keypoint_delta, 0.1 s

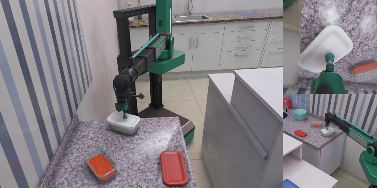R -119 592 815, -2 100 -9, 53 -6 -84, 40. Camera 673, -3 49 87, 100 6 0

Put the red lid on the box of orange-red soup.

R541488493484498443485478447
